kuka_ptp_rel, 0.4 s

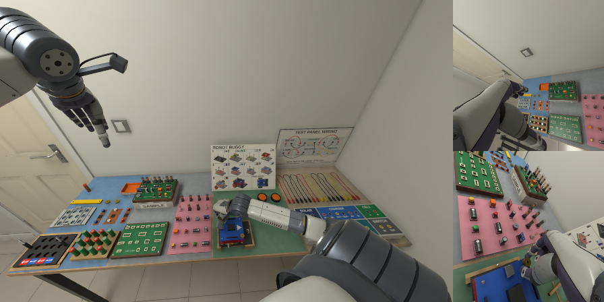R joints -1 46 -24 110 25 -54 26, 466 -283 91, 0 -1 -100, 98 17 -1, 6, tips 15 32 124, 15 62 126, 6 43 74, -10 40 66, -21 39 59. L joints 107 12 -74 78 68 -96 61, 613 -8 589, 0 0 -100, -100 0 0, 96, tips 15 12 123, 21 -106 124, 4 -106 125, -13 -107 122, -28 -104 102. Torso joints 858. Base. Camera 120 -53 787, 65 -50 -57, -61 -80 0

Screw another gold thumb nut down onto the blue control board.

R: PTP_REL {A1 -3.22, A2 -7.94, A3 4.53, A4 2.80, A5 -15.71, A6 -10.06, A7 15.60}
R: GRIP(0.0)
R: SET_thumb({thumb_x 1.1, thumb_y 3.9, thumb_z -0.7})
R: SET_index({index_x 0.7, index_y -3.0, index_z -0.7})
R: SET_middle({middle_x 0.1, middle_y 0.0, middle_z -1.1})
R: SET_ring({ring_x 0.0, ring_y 1.0, ring_z -1.2})
R: SET_little({little_x -0.3, little_y 1.0, little_z -1.0})
L: PTP_REL {A1 0.03, A2 0.18, A3 0.07, A4 0.32, A5 0.05, A6 -0.10, A7 0.13}
